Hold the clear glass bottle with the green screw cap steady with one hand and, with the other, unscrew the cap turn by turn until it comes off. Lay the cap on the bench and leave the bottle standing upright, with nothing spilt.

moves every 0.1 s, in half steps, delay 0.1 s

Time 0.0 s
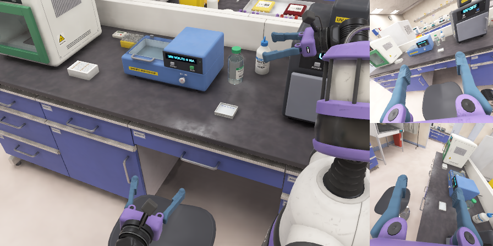C540 R553627476411529536537498593100e667656470 L477665386527507596595512473100e481699264

hold
R500506500 L500506500
R500520500e500520500 L500520500e500518500
R500536500e500536500 L500536500e500536500
R500544500e500544500 L500544500e500544500
R500542500e500542500 L500540500e500542500
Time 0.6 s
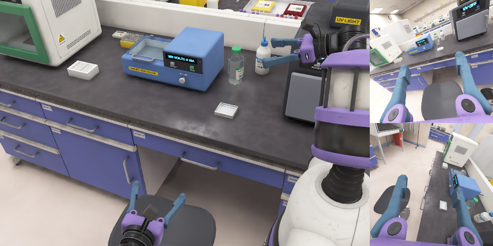C540 R553633476411529536537498593100e668660470 L477671386526507596595512473100e481703264

R500532500e498534502 L500532500e498536502
R500516500 L500516500e498520502
Le498504500
hold
hold
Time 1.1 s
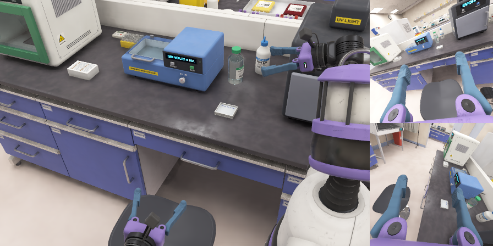C540 R553639476411529536537498593100e667667470 L478676386526507596595512473100e481711264

hold
hold
R500500502
R500498508498502498500
R497496515494504499500
R496496521492506500500
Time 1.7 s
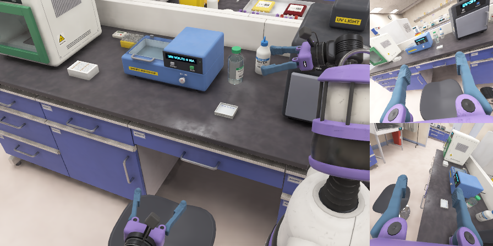C540 R553638477412530537538499592100e667667471 L478676386526507596595512473100e481711264

R497496527491508498500
R496496533489510498500e497474495
R494494540487512498500e496468493
R493494546487514496500
R494496550485516497500
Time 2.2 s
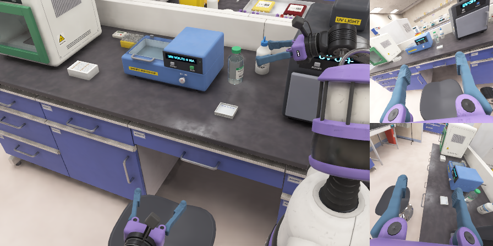C540 R552637487416536541547508588100e666661470 L478676386526507596595512473100e481710264

R493498556483518497500
R492500563483520495500
R489500567485522495500e480452500
R490502571485524495500e477450498
R491506575483526495500
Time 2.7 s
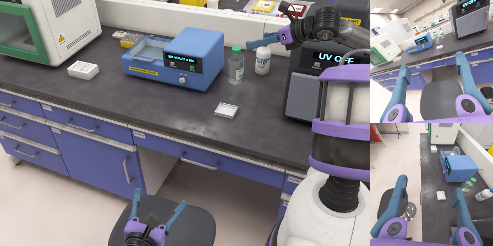C540 R549637504427547549563519576100e661650471 L477676386526507596595512473100e481711264

R489510578483526495500
R488512582484528493500
R490514582486530493500
R490518582488530492500
R490522584489530494500
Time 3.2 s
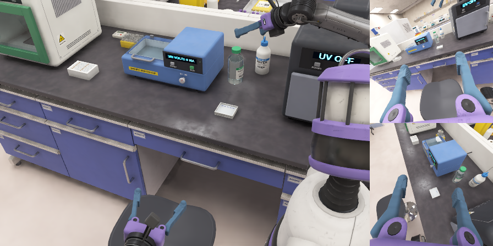C540 R546640526445560558582524553100e651636473 L477676386526507596595512473100e481711264

R488528584491530494500e443468522
R487530580492532491500e437472523
R489532578494532491500e433474522
R491534575496530491500e433478522
R492536573496530493500e431482522
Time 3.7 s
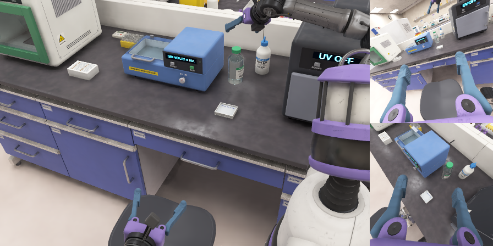C540 R543648549469569565595521524100e633626479 L477676386526507596595512473100e481711264

R492540571498528492500e431490522
R491542565500526492500e429496522
R492542561500526492500e431502522
R493542556502526491500e433506522
R494544552502524491500e435510521
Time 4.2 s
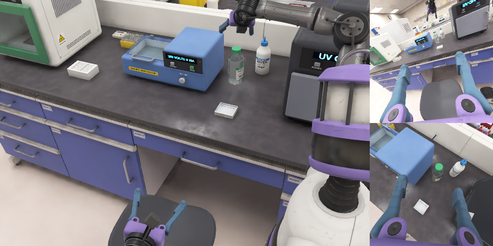C540 R541660568493572569599513497100e614624485 L477676386526507596595512473100e481711264

R495544546504520491500e441516520
R496544542505520493500e444518517
R496542540505518493500e446520517
R497540535505516493500e452522516
R498540529505514493500e458524515
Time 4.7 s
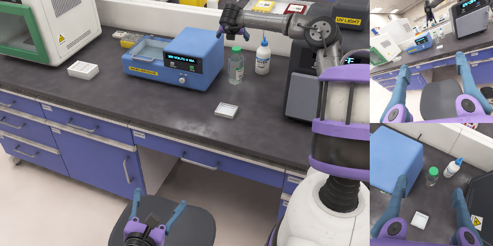C540 R540672580513570571597505478100e596629491 L477676386526507596595512473100e481710264

R499536525505512495500e462524512
R500532522505512495500e467522509
R500528518505510495500e471520508
R501524514504508497500e477516507
R500520512504506497500e483516505
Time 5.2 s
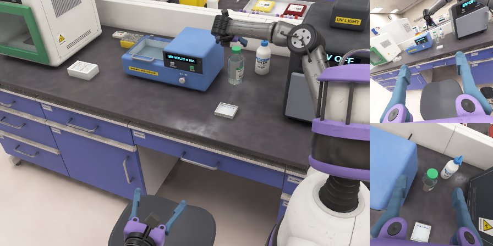C540 R540681587525566571594501467100e586635494 L477676386526507596595512473100e481710264

R500514508504504497500
R501512506502502498500
hold
R500502500500502500500
R500500500
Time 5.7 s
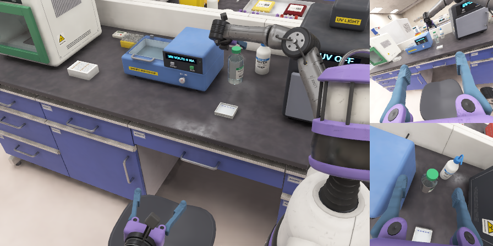C540 R540684588528564571593500464100e583638495 L478676386526507596595512473100e481711264

hold
hold
R504508507500500500460
R509516515500500500460
R516530527500500500460
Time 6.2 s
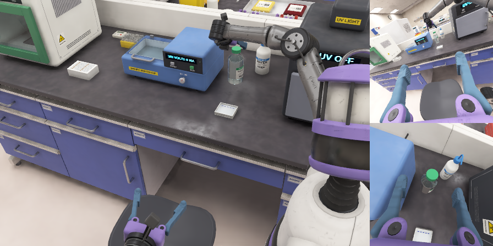C540 R540685590528564571593500463100e582639495 L477676386526507596595512473100e481711264

R520538539500500500460
R521542545
R519542543
R518536539
R515530534
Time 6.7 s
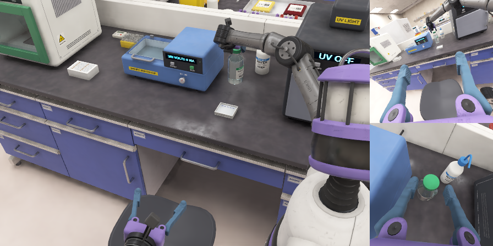C540 R546696600529564571593500463058e580647499 L478676386526507596595512473100e481711264

R509522525
R505512515
R501504506
R500502502
hold
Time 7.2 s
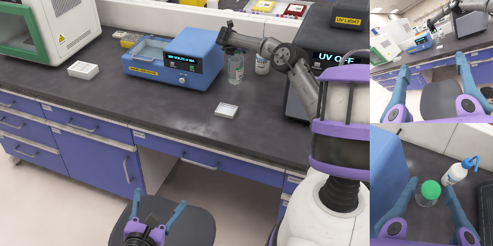C540 R548700605528564571593500463058e577654501 L477676386526507596595512473100e481711264

R500500500
R500500500500500500470
hold
R500500500
hold
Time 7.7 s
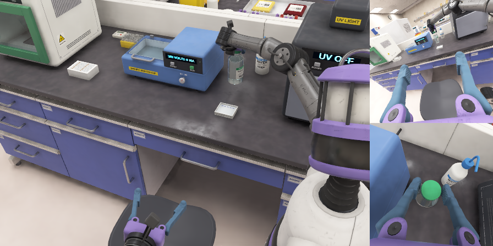C540 R548700605528564571593500463041e577654501 L477676386526507596595512473100e481711264

hold
hold
hold
hold
R499486496 L504504511
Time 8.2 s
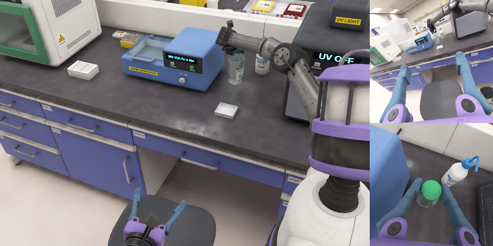C540 R548700605528564571593500463039e577654501 L477676386526507596595512473100e481711264

R494470489500498500500 L509512527500502498500
R482452473500494500500 L516520548500504498500
R470444451500488500500 L521530565500504498500
R455460429500478500500e550438484 L528536580499506496500
R446484413500472500500 L532538587499506496500
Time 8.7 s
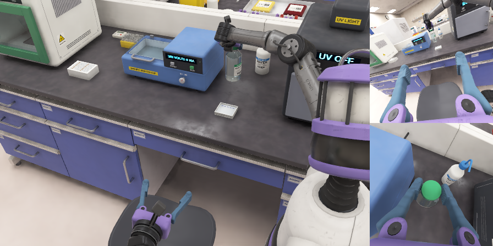C540 R543691597523564573595500470039e581645499 L482682399530507595595510470100e477714273

R440498406500468500500 L531540592499506496500
R442498405498468500500 L530542590499506496500
R442496405498468500500 L530540590499506496500
R444496403498468500500 L533540591499506496500
R447496400498468500500 L531540592499504496500
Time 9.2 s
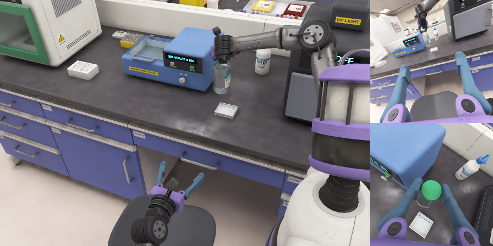C540 R527691572500564577600500500039e594633493 L490693424537506593593507463100e473720297

R451494398498466500500 L531542592497504496500
R457496396500468500500 L530542590497506496500
R463498395500468500500e531500500 L531540592499506496500
R469496394498468500500e538512509 L530540588499504496500
R475496393498468500500e531506502 L529538584499504496500
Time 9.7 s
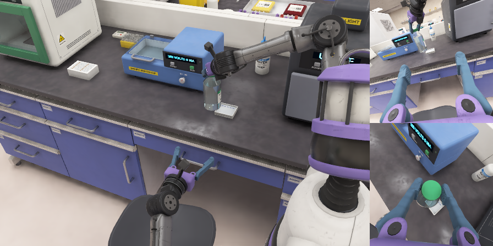C540 R515690543476564573595499531039e601628490 L499704450543506590590503457100e477726322

R480494390500470500500e525496493 L522532569499504496500
R486496389500470500500e523492491 L517526554
R490496388498470500500e520490490 L512518538500502498500
R494496389498472500500 L509510525
R496496389500472500500 L502506512
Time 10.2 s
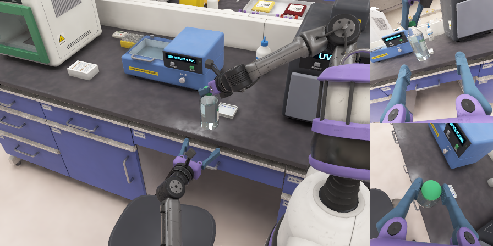C540 R511690512456564563582500557039e609627489 L505711466546505589589500454100e485729339

R496496389500470500500 L500502502
R492496389498470500500
R489498394498472500500
R480498400500472500500e476498501
R471498408500472498500e466498503
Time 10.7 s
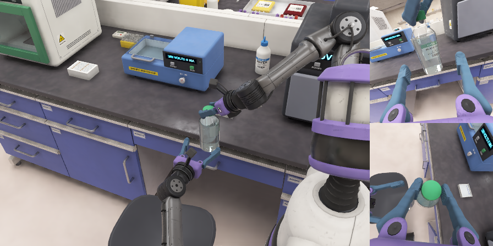C540 R509689482441564549564500577039e610624486 L505712467546505589589500454100e486729340

R468500421498474498500e464498501
R469498435498476500500e465508509
R477498456498484502500e473508509
R484498473498490502500e484502503
R493496485500494500500
